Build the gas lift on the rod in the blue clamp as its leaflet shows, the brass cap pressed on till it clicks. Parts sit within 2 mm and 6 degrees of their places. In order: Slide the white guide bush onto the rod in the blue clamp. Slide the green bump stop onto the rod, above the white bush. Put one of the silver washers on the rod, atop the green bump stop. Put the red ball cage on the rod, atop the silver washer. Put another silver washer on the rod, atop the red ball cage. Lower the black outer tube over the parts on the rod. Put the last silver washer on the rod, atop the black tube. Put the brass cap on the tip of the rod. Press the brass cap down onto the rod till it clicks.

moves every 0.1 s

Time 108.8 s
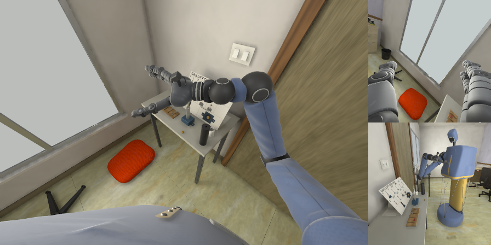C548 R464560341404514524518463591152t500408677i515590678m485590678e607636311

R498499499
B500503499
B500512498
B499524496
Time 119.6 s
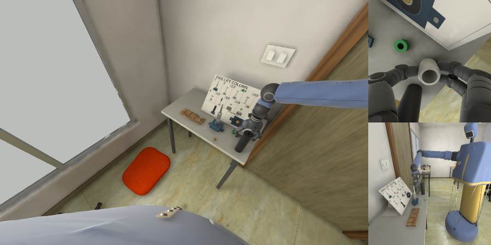C548 R601670368500600500598500483034t500468659i515525660m485524660e666535297

R495467502500499500500e498480498
R491461505500498500500
R484457511500497500500
R478455516500496500500
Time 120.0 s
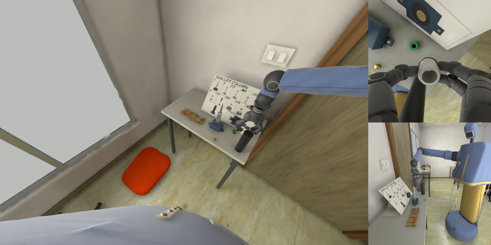C548 R597653371500600501599501485034t500467659i515524660m485524660e664525297

R476456518499496499500t500507497i500492496
R475456519499496499500e480475516
R474457519500495500500e479475515
R474456519500495500500t500508497e475467514
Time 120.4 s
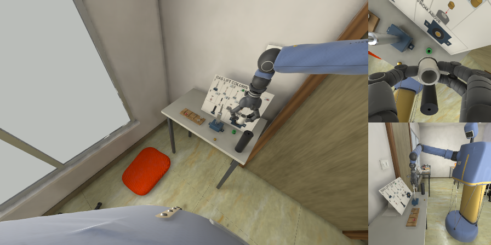C548 R587635379500600500600500492034t500467659i515524660m485523660e655514303

R474457519500496500500t500509497m500493497e470461514
R473458521500496500500e470467514
R471461522500496500500e471477515
R468466522500496500500i500492496
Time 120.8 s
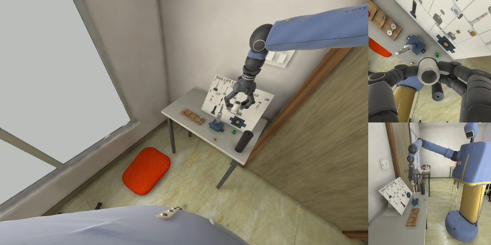C548 R575617388500600500600500499034t500467659i515524660m485523660e642499309

R466477521500496500500
R466490519500497500500
R472498515500498500500
R480501510
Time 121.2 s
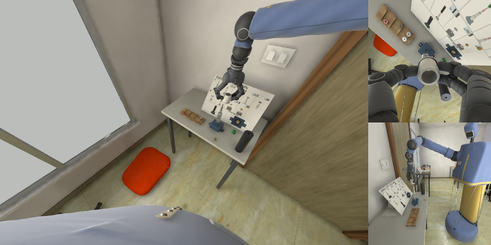C548 R561611397500600499600500504034t500467659i515524660m485523660e630496317

R490500504
R497499500
hold
hold
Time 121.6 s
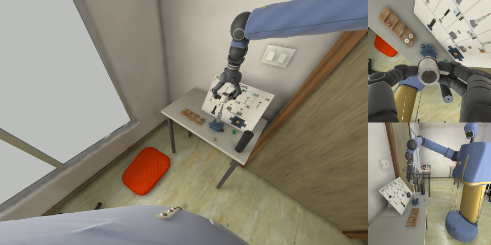C548 R559611398500600500600500504034t500467659i515524660m485523660e628496319

R497501495500500497500e491494503
R496505492499500495500t500508498i500491496m500492496e484488505
R496511493499500495500e483492507
R497518496500500496500e487500508
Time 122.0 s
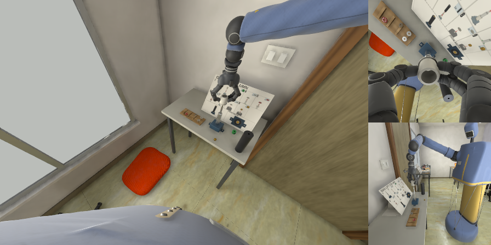C548 R558615396505600499600495504034t500466660i515524660m485523660e623493320

R499522498
R500521499
R500517499
R498512499
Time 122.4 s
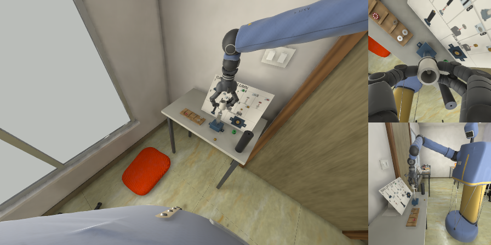C548 R559624395507600499600493504034t500466660i515524660m485523660e621496323

R497506498
hold
hold
hold
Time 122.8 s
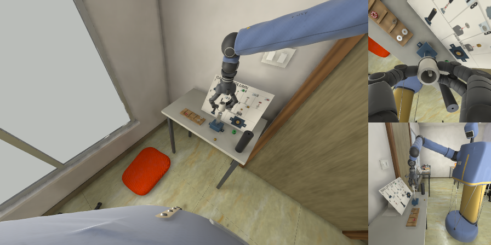C548 R558626395507600499600493504034t500466660i515524660m485523660e622498323

R501508500500500501500
R501517499500500502500t500507498i500492496m500493496
R501519499i500493496
R500516499m500494497
